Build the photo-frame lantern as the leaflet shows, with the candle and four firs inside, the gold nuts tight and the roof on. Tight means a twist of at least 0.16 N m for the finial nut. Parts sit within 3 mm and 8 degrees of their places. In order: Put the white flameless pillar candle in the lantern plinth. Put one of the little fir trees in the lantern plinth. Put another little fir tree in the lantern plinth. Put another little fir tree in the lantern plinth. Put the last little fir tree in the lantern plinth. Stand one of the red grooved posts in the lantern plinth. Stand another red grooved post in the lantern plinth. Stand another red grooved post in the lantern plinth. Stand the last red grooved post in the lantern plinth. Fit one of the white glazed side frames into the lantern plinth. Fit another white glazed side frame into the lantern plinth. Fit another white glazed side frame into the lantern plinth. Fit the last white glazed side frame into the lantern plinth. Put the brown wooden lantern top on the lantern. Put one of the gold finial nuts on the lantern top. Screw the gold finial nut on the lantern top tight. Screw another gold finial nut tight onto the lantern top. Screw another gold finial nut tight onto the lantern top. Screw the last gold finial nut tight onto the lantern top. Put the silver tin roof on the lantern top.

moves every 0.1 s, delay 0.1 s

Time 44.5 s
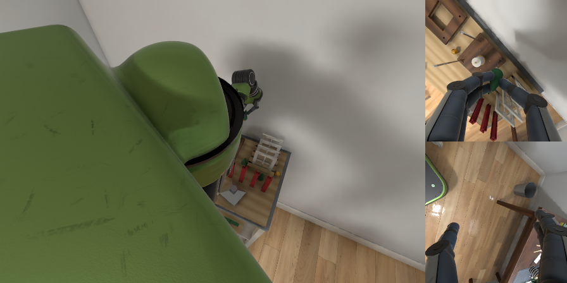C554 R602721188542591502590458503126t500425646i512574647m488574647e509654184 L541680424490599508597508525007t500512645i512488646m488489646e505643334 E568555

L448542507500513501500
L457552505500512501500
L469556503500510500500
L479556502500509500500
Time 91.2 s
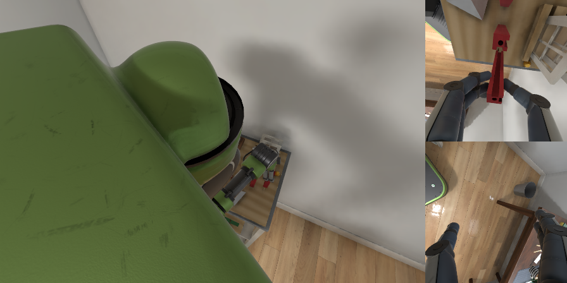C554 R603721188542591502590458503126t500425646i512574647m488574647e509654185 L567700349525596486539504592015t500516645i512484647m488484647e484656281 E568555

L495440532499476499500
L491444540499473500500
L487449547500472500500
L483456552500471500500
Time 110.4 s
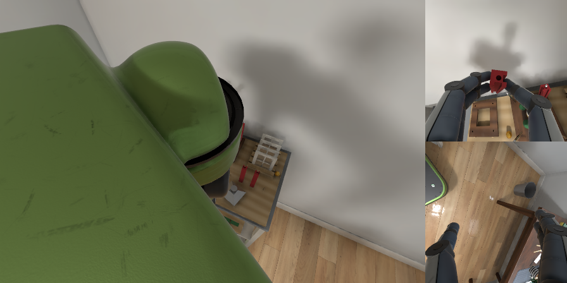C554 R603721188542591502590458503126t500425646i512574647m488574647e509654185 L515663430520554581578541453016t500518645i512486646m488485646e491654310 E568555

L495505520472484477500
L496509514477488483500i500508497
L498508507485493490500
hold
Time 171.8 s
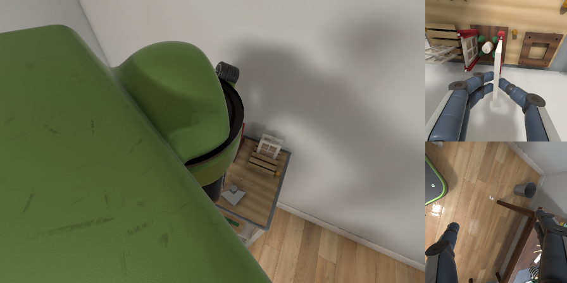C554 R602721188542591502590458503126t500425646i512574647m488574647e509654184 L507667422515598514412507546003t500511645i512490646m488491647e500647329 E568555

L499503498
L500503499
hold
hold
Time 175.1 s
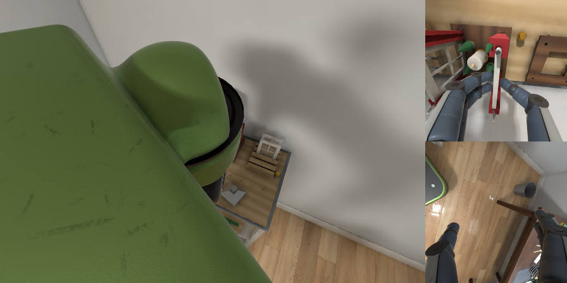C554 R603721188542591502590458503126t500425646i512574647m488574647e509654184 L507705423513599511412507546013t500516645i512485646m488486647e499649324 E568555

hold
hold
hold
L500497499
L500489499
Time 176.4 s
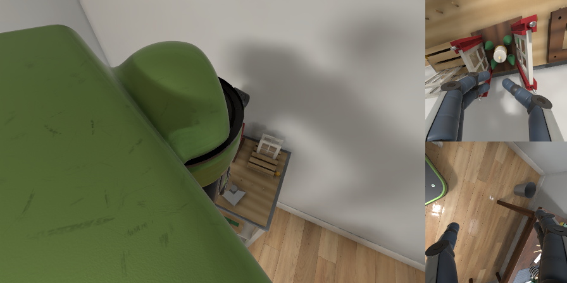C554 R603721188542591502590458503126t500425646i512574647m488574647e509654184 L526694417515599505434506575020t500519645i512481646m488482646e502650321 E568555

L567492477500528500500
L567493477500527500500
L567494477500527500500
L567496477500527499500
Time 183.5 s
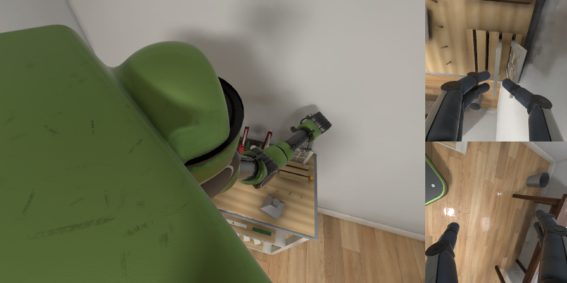C554 R602721188542591502590458503126t500425646i512574647m488574647e508654185 L616703387512599491528505596020t500519645i512481646m488482646e536638323 E568555

L499513499
L499511499
L499507499501500500500
hold
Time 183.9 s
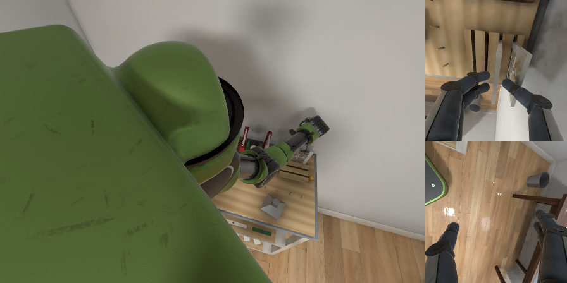C554 R602721188542591502590458503126t500425646i512574647m488574647e508654184 L616708387511599491528506596020t500519645i512481646m488482646e537637323 E568555

hold
Lt500496500i500503500m500503500
Lt500495500i500504500m500504500
hold
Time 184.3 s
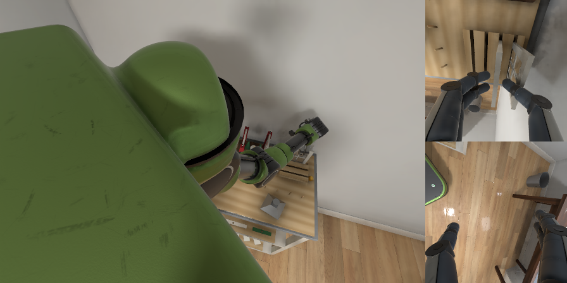C554 R602721188542591502590458503126t500425646i512574647m488574647e508654185 L616709387512599491528505596019t500519645i512482646m488482646e537637323 E568555

Lt500495500i500504500m500504500
Lt500495500i500504500m500504500
Lt500495500i500504500m500504500
Lt500495500i500504500m500504500
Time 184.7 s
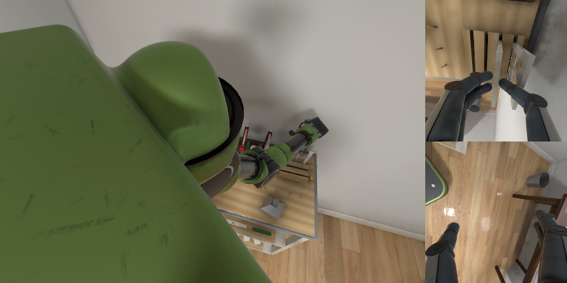C554 R602721188542591502590458503126t500425646i512574647m488574647e508654184 L616709387512599491528505596009t500513645i512486646m488487646e537637323 E568555

Lt500500499i500504500m500499500
Lt500497499i500501500m500502500
Lt500491496i500506497m500506497
Lt500485493i500509495m500511495
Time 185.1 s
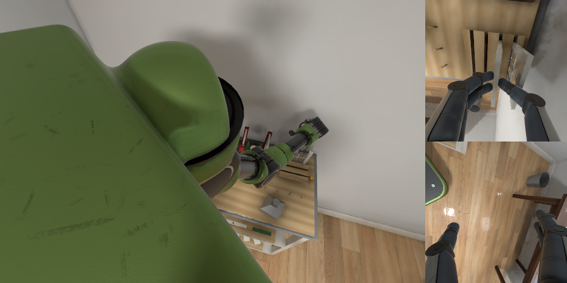C554 R602721188542591502590458503126t500425646i512574647m488574647e508654185 L616709387512599491528505596006t500511645i512489647m488488647e537637323 E568555

Lt500484492i500512495m500512495
hold
Lt500486493
hold
L499494499t500488494i500510496m500511496
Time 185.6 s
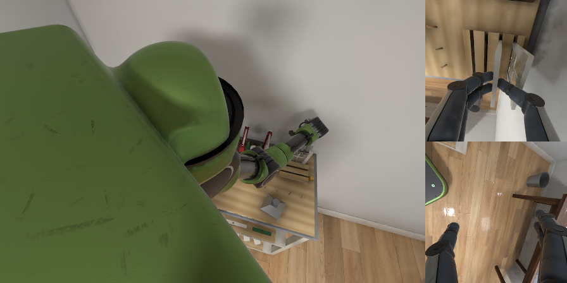C554 R602721188542591502590458503126t500425646i512574647m488574647e508654184 L616709387512599491528505596002t500509645i512489646m488489646e537637323 E568555

L499486499t500489495m500510496
L499474499i500509496m500509496
L499464499t500490496m500509497
L495454501i500508497
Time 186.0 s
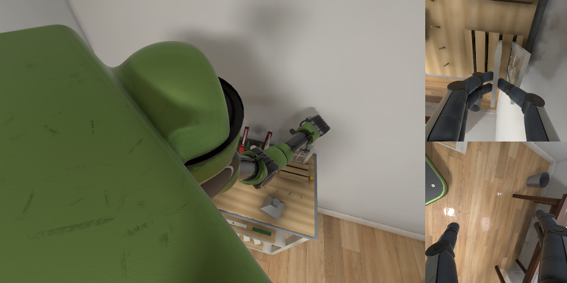C554 R602721188542591502590458503126t500425646i512574647m488574647e508654184 L616705387512599492528505596003t500509645i512489646m488489646e536637322 E568555

L487448503499500499500m500508497
L476445507498500498500t500490496
L466445510
L460446512498500497500t500491496
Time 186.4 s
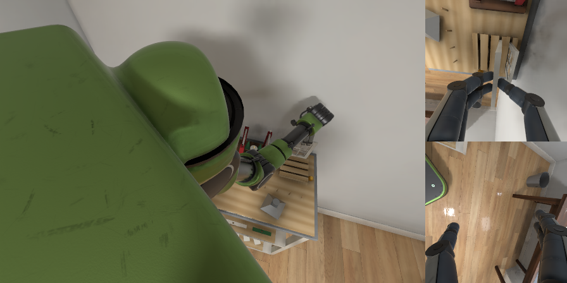C554 R602721188542591502590458503126t500425646i512574647m488574647e508654185 L612689389513599491528505596003t500509645i512489646m488489646e533639322 E568555

L455448513
L453450514498500498500
L450453516498500498500
L448457518
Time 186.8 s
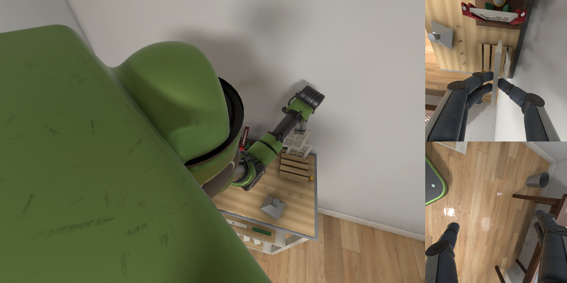C554 R602721188542591502590458503126t500425646i512574647m488574647e509654184 L599673393516598489528506596003t500509645i512489646m488489646e527642323 E568555

L446461520500500499500
L445468521
L446477522501500501500
L449485521502500502500
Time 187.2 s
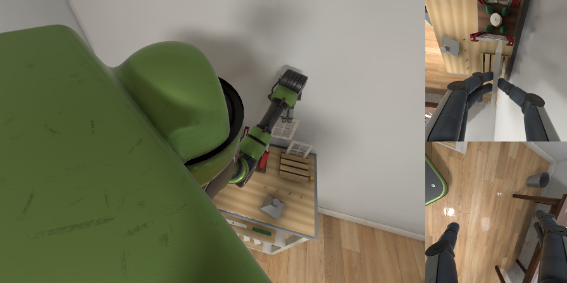C554 R602721188542591502590458503126t500425646i512574647m488574647e509654184 L582661399517598489528506596003t500509645i512489646m488489646e521643326 E568555

L455492519502500503500
L462498516502500504500
L470502512501501505500
L479503508501501504500
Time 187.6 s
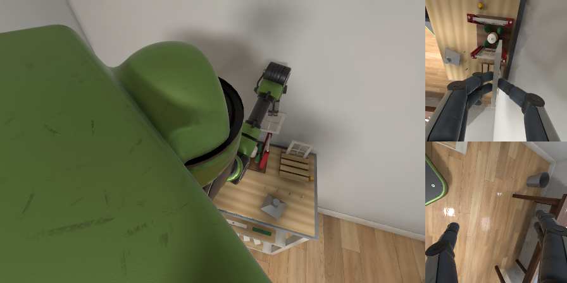C554 R602721188542591502590458503126t500425646i512574647m488574647e509654184 L568659406515599491527505596003t500509645i512489646m488489646e517644328 E568555

L487502504
hold
hold
hold
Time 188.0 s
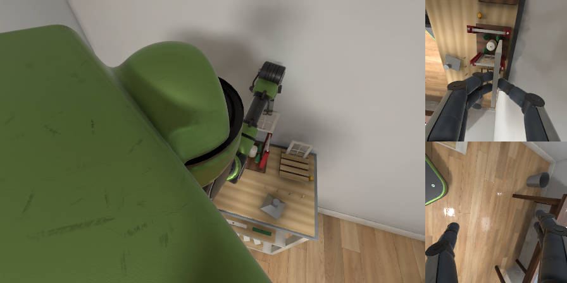C554 R602721188542591502590458503126t500425646i512574647m488574647e509654184 L564660408512599491528505596003t500509645i512489646m488489646e515644329 E568555

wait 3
L500499498
hold
hold
L496499504499500499500
L493500510499500498500
L491500514498500497500
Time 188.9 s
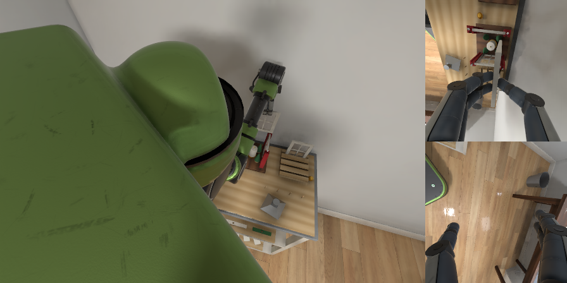C554 R602721188542591502590458503126t500425646i512574647m488574647e509654184 L564660408512599491528505596003t500509645i512489646m488489646e515644329 E568555

L491501513498500496500
L492502511
L494504508
L496506505
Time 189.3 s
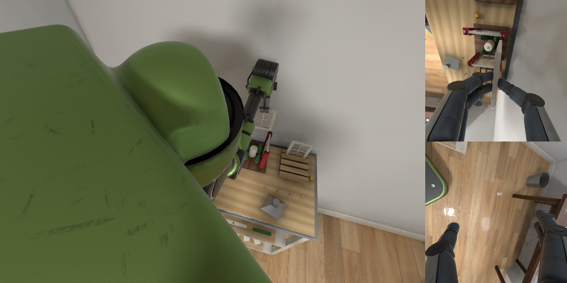C554 R602721188542591502590458503126t500425646i512574647m488574647e509654184 L561661412515598489528506596003t500509645i512489646m488489646e514643332 E568555

L498509502
L499510499
L499511498
L500508498
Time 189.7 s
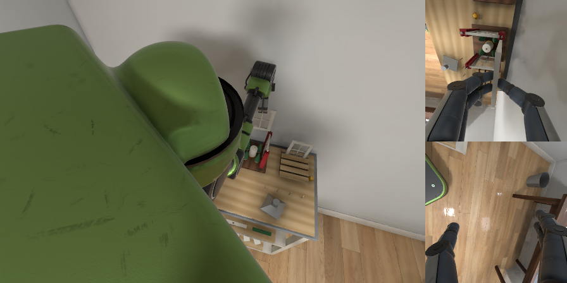C554 R602721188542591502590458503126t500425646i512574647m488574647e509654184 L561664414516598489528506596003t500509645i512489646m488489646e513643332 E568555

hold
hold
L499499499
hold
hold
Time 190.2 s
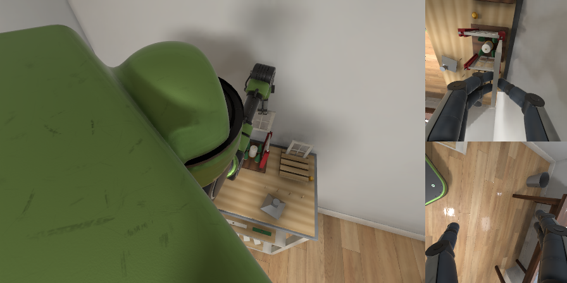C554 R602721188542591502590458503126t500425646i512574647m488574647e509654184 L561666414516598489528506596003t500509645i512489646m488489646e513643331 E568555

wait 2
L499499499
L499501499
L499502499
L498502499
L497501499
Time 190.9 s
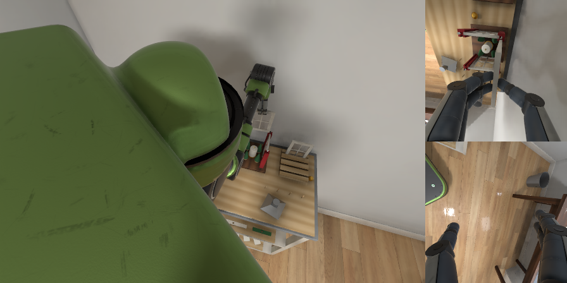C554 R602721188542591502590458503126t500425646i512574647m488574647e509654184 L561667414516598489528506596003t500509645i512489646m488489646e512643331 E568555

L497501499
L498502499
L499503498
L500503498
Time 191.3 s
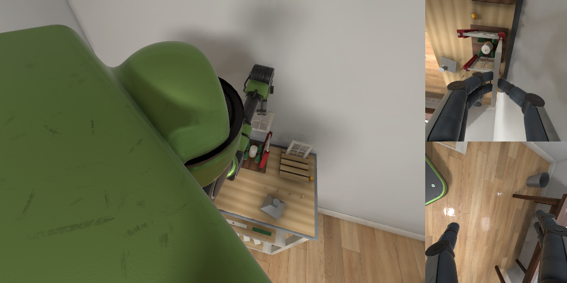C554 R602721188542591502590458503126t500425646i512574647m488574647e509654184 L560667414516598489528506596003t500509645i512489646m488489646e512644331 E568555

L500502498
hold
hold
hold
L501508498500500501500
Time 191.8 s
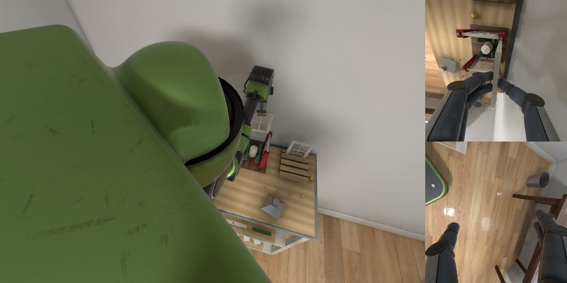C554 R602721188542591502590458503126t500425646i512574647m488574647e509654184 L560669414516598489528506596003t500509645i512489646m488489646e512644330 E568555

L503518497500500502500t500492497
L504531497501500503500
L505540497501500503500
L503548497501500503500
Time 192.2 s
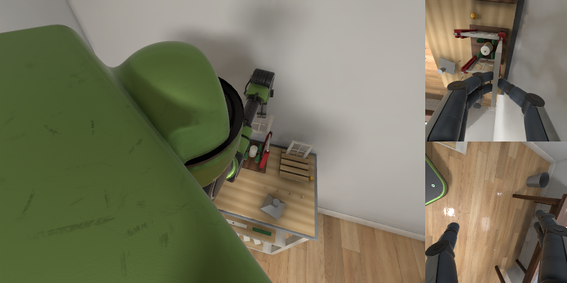C554 R602721188542591502590458503126t500425646i512574647m488574647e509654184 L561673414514598489528507596003t500509645i512489646m488489646e512644329 E568555

L501553498
L500551498
L500547499
L499540498
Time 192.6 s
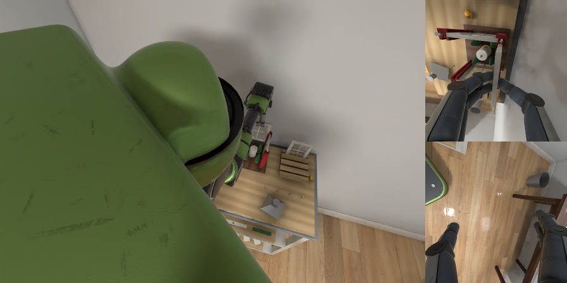C554 R602721188542591502590458503126t500425646i512574647m488574647e509654184 L562689414511599489528507596003t500509645i512489646m488489646e512646327 E568555

L499534498
L499526498
L499519499
L499513499
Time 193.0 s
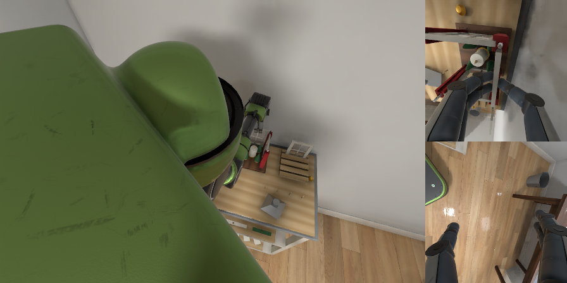C554 R602721188542591502590458503126t500425646i512574647m488574647e509654184 L562701413511599489528507596003t500509645i512489646m488489646e511646326 E568555

L499509499
hold
L500502498
L500501498
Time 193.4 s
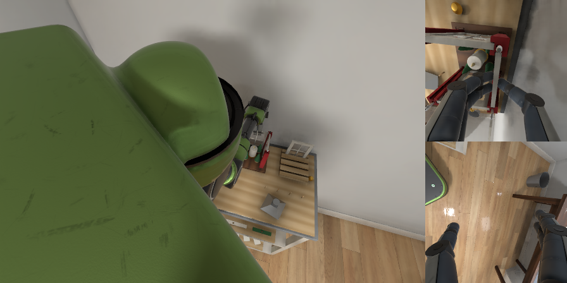C554 R602721188542591502590458503126t500425646i512574647m488574647e509654184 L562705414511599490528507596003t500509645i512489646m488489646e511646326 E568555

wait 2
Lt500496498i500504498m500504498
Lt500501500i500501500m500501500
Lt500502500i500498500m500498500
Lt500503500i500497500m500497500
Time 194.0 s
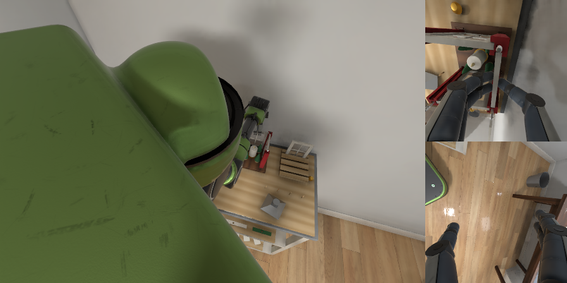C554 R602721188542591502590458503126t500425646i512574647m488574647e509654185 L562705414511599490528507596005t500511645i512489646m488489646e511646326 E568555

Lt500503500i500496500m500496500
Lt500508500i500493500m500493500
L499499499t500507500i500495500m500496500
Lm500497500
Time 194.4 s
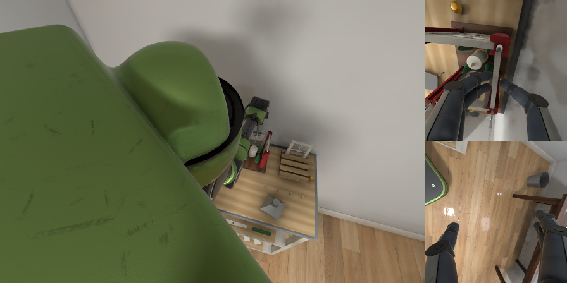C554 R602721188542591502590458503126t500425646i512574647m488574647e509654184 L562705413511599490528507596015t500516645i512484646m488484646e511646325 E568555

hold
hold
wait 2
L499493499
L499483498
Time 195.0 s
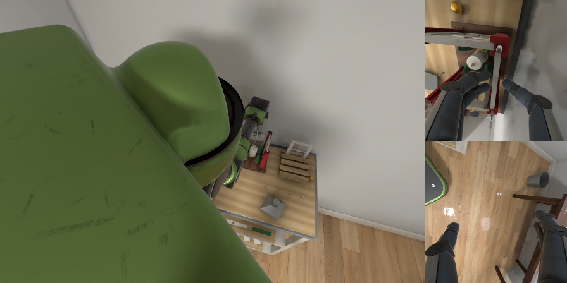C554 R602721188542591502590458503126t500425646i512574647m488574647e509654184 L562705413511599490528507596020t500520645i512482646m488482646e511646325 E568555

L505471497
L515463494
L530461490
L545465485
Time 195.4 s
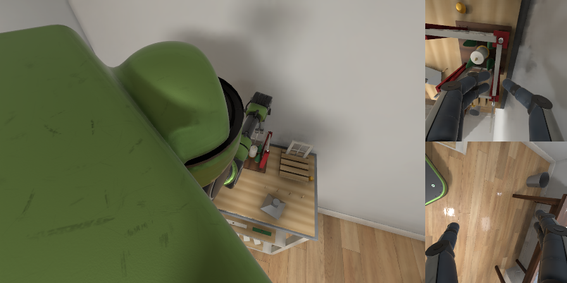C554 R602721188542591502590457503126t500425646i512574647m488574647e509654184 L565697413511599490528507596021t500520645i512482646m488482646e512646325 E568555

L557473481
L565480479
L568489478
L569496478501500499500
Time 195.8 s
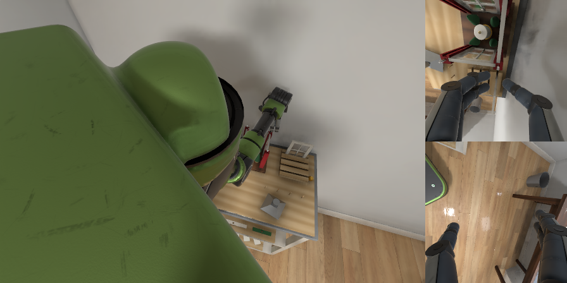C554 R602721188542591502590458503126t500425646i512574647m488574647e509654184 L582689408511599490528507596021t500520645i512482646m488482646e519644327 E568555

L568503478
L567510478
L562516480
L555521482
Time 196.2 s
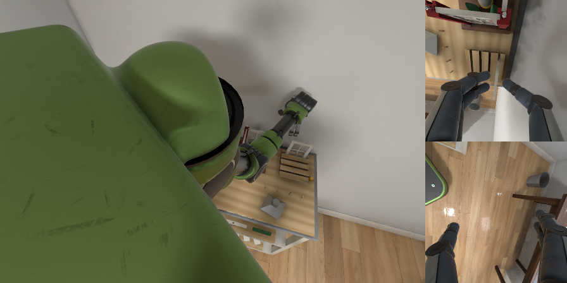C554 R602721188542591502590458503126t500425646i512574647m488574647e509654184 L603690401512599490528506596021t500520645i512482646m488482646e530639328 E568555

L544525486
L532527489
L520523492
L510515495
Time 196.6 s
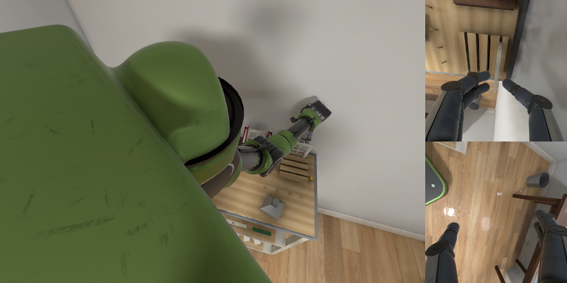C554 R602721188542591502590458503126t500425646i512574647m488574647e508654184 L617699397511599490528506596021t500520645i512482646m488482646e540631330 E568555

hold
hold
hold
hold
hold
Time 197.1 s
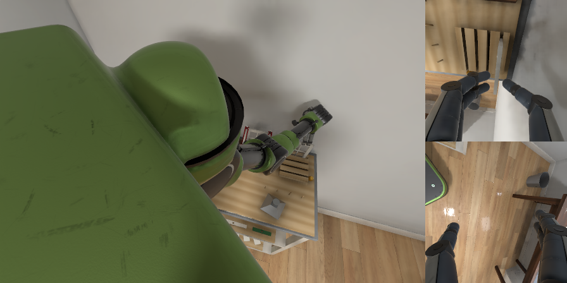C554 R602721188542591502590458503126t500425646i512574647m488574647e508653184 L619702396512599491528506596021t500520645i512482646m488482646e542629330 E568555

hold
L499499500
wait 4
L498505499
L498511499501500500500
L497516499
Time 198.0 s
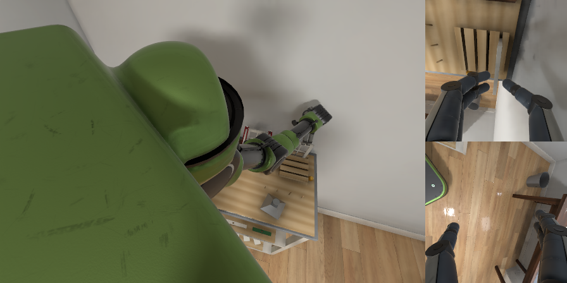C554 R602721188542591502590458503126t500425646i512574647m488574647e508654184 L619702397512599491528506596021t500520645i512482646m488482646e542629330 E568555

L498516499
L498514499
L498511499
L498507499
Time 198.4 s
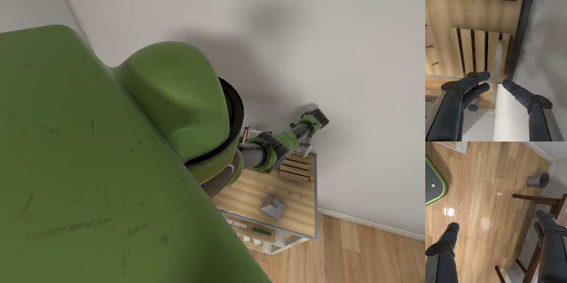C554 R602721188542591502590458503126t500425646i512574647m488574647e508654184 L619708397512599491528505596021t500520645i512482646m488482646e543628331 E568555

hold
hold
Lt500496500i500503500m500503500
Li500504500m500504500
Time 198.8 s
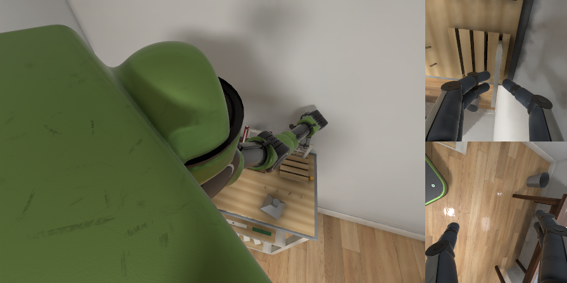C554 R602721188542591502590458503126t500425646i512574647m488574647e508654184 L619709397512599491528505596021t500520645i512482646m488482646e543628331 E568555

Lt500496500
Lt500496500i500504500m500504500
Lt500496500i500504500m500504500
Lt500496500i500504500m500504500
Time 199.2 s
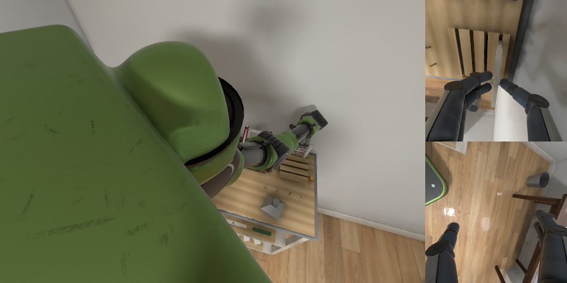C554 R602721188542591502590458503126t500425646i512574647m488574647e508654184 L619709397512599491528505596011t500515645i512486646m488486646e543628331 E568555

Lt500496500i500504500m500504500
Lt500496500i500504500m500504500
Lt500501500i500504500m500499500
Lt500497498i500502499m500503499
Lt500490495i500506497m500507497
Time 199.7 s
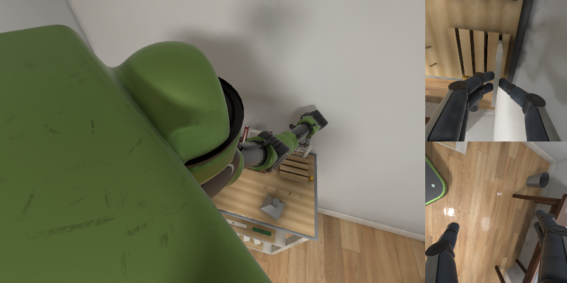C554 R602721188542591502590458503126t500425646i512574647m488574647e508653184 L619709397512599491528505596006t500512646i512490647m488489647e543628331 E568555

Lt500484492i500510495m500512495
Li500511495
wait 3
Lt500487494
hold
hold
L499488498t500488495i500510496m500510496
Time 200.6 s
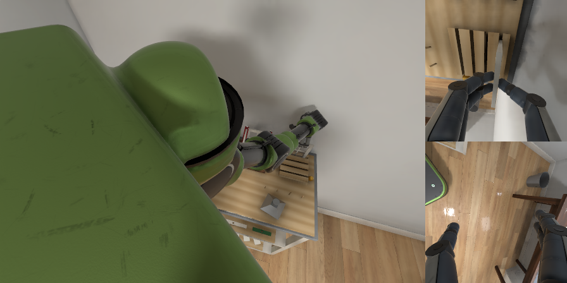C554 R602721188542591502590458503126t500425646i512574647m488574647e508654184 L619709397512599491528505596003t500510644i512490646m488490646e543628331 E568555

L499478498t500489496i500509496
L499464498t500490496i500508496m500509496
L498454498i500508497
L497442498t500490496m500508497
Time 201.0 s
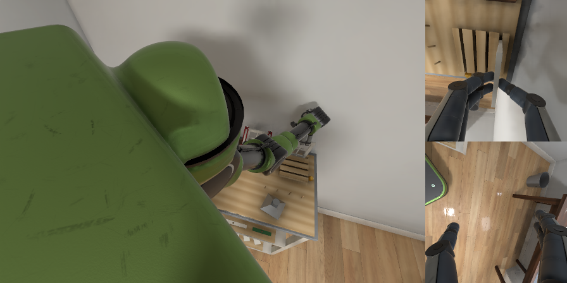C554 R602721188542591502590458503126t500425646i512574647m488574647e508653184 L619703396512599491528505596003t500510645i512490646m488490646e542630330 E568555

L494434498t500491496
L486431496i500508497
L477431493
L464438489i500507497
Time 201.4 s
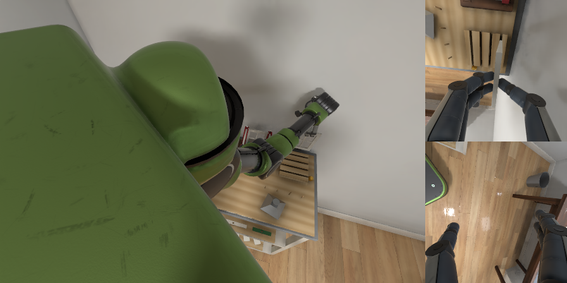C554 R602721188542591502590458503126t500425646i512574647m488574647e508653184 L617683396512599492528504596003t500510645i512490646m488490646e539633328 E568555

L453445486
L442456484
L436465482
L431473481
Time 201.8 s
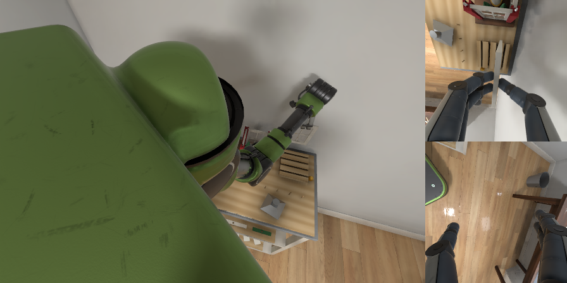C554 R602721188542591502590458503126t500425646i512574647m488574647e508654184 L602666392513599492528504596003t500510645i512490646m488490646e532639325 E568555

L430478480
L428481480
L429484480
L430489481
